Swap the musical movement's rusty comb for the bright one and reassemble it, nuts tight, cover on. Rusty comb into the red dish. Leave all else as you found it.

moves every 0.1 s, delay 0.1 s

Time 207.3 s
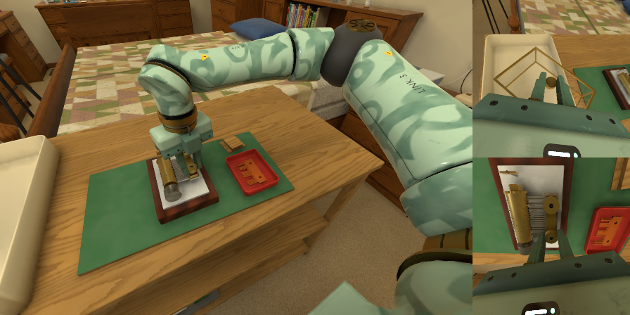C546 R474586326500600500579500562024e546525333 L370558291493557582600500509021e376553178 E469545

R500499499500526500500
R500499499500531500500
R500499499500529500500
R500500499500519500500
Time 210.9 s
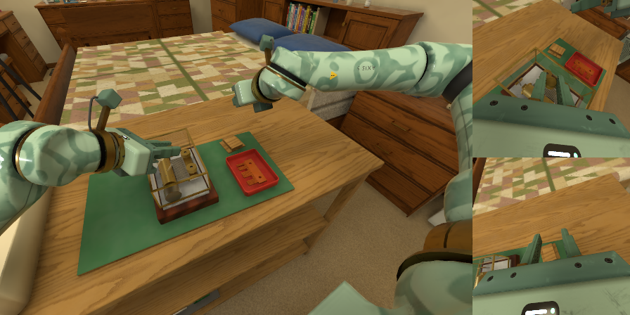C546 R505565372469560573592500539039e594529323 L465573331548557567582500442021e397571241 E469545

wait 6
L499499499
hold
hold
hold
L501500499
L501502498
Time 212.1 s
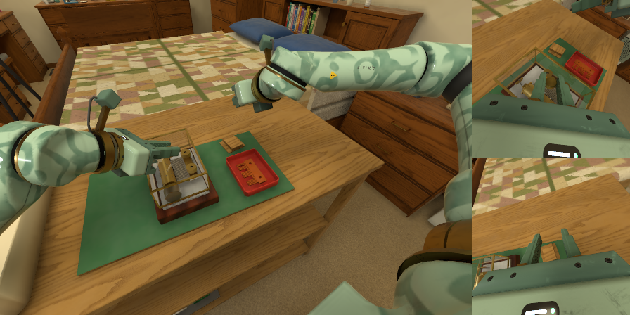C546 R505565372469560573592500539039e594529323 L465573331548557567582500442021e397571241 E469545

L501504498
L500505499
L500505499
L500505499
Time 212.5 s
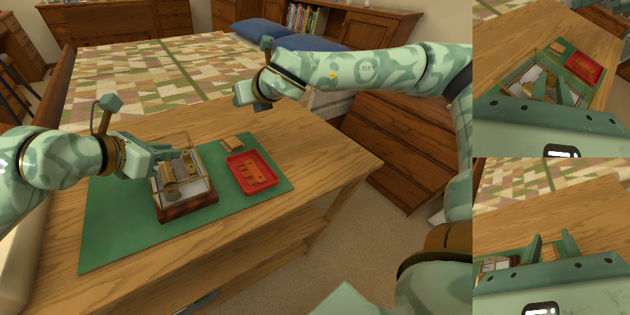C546 R505565372469560573592500539039e594529323 L465575331548557567582500442021e397572241 E469545

L500504499500500500500
L500503499
hold
hold
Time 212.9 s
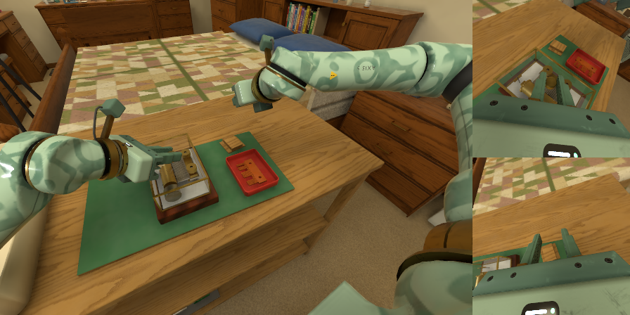C546 R505565372469560573592500539039e594529324 L465577331548557567582500442021e398573240 E469545

L500499499500500500500
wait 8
L500499499500500500534
hold
hold
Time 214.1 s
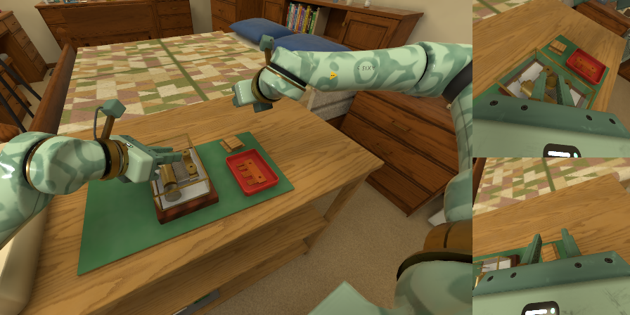C546 R505565372469560573592500539039e594529323 L465577331547557567582500442029e398573240 E469545

hold
L499497498
L494490492
L489480485
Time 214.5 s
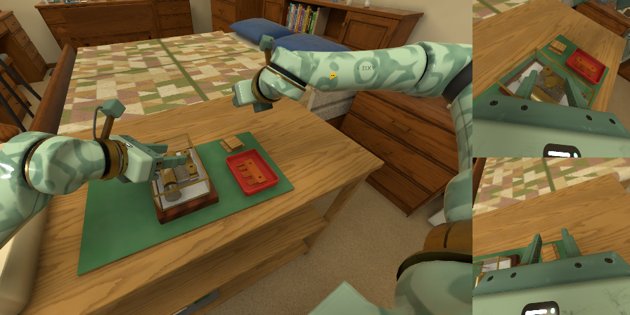C546 R505565372469560573592500539039e594529323 L465577330548557567582500442055e397573240 E469545

L484470477
L481465472499500500500
L480463470
L482466473
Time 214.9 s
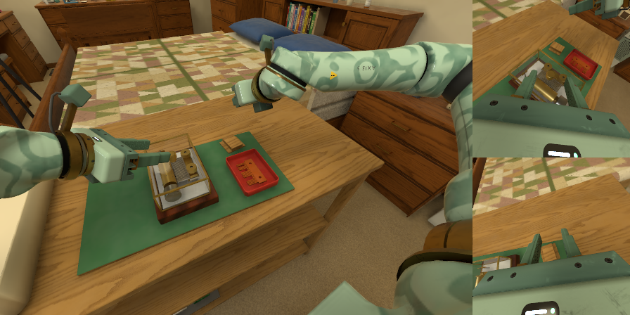C546 R505565372469560573592500539039e594529323 L458566322547557567582500442055e390567235 E469545

L486474479
L490483485
L496491493
L499497498
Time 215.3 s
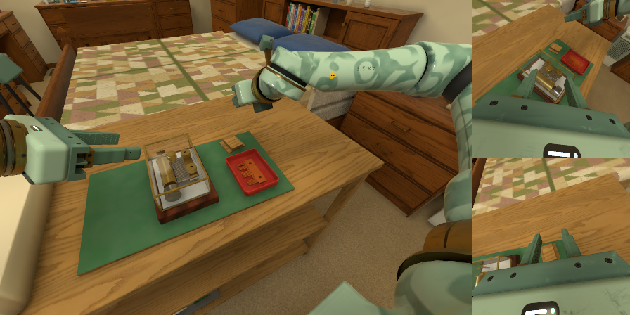C546 R505565372469560573592500539039e594529324 L452555313547557567582500442055e384561229 E469545

hold
hold
hold
hold
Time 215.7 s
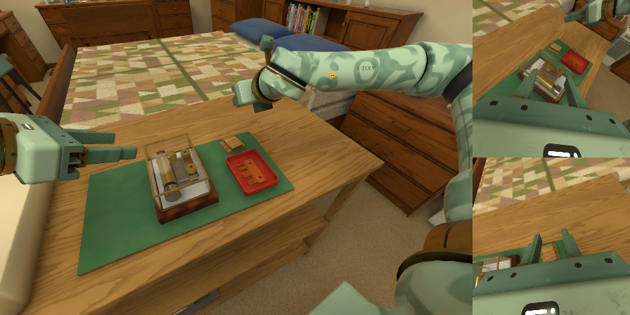C546 R505565372469560573592500539039e594529324 L452554312547557567582500442055e384560229 E469545

hold
hold
hold
hold
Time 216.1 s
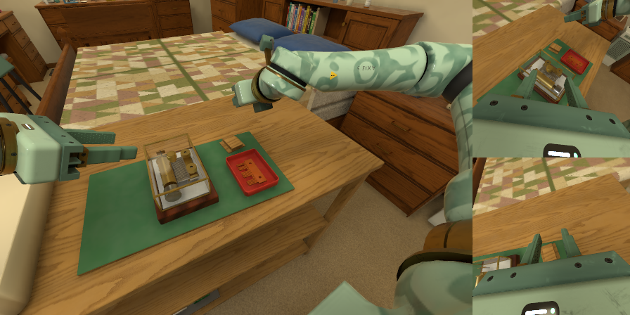C546 R505565372469560573592500539039e594529324 L452555312547557567582500442055e384560229 E469545

done
